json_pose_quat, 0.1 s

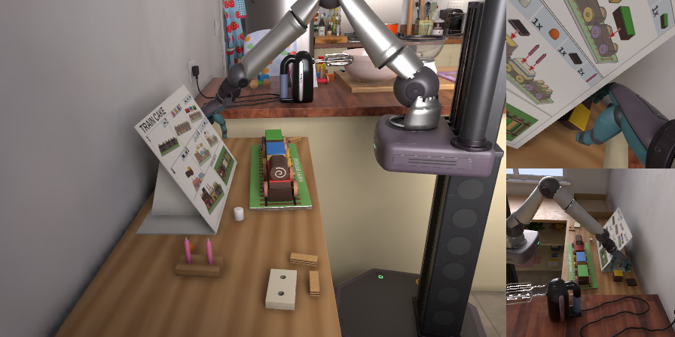R 685 -27 80, 5 -25 -97, 99 17 0, 73, tips 15 3 125, 23 90 126, 7 90 125, -10 40 66, -22 39 59. Base. Camera 203 1124 494, 26 -88 -40, -96 -27 -4
{"arm": {"position": [0.685, -0.027, 0.080], "rotation": [0.100, 0.638, 0.759, -0.083], "gripper": 0.073, "thumb": [0.015, 0.003, 0.125], "index": [0.023, 0.090, 0.126], "middle": [0.007, 0.090, 0.125], "ring": [-0.010, 0.040, 0.066], "little": [-0.022, 0.039, 0.059]}, "base": [0.000, 0.000, 0.000]}

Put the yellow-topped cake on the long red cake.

{"arm": {"position": [0.684, -0.027, 0.071], "gripper": 0.066, "thumb": [0.015, 0.006, 0.125], "index": [0.023, 0.086, 0.126], "middle": [0.007, 0.085, 0.125]}}
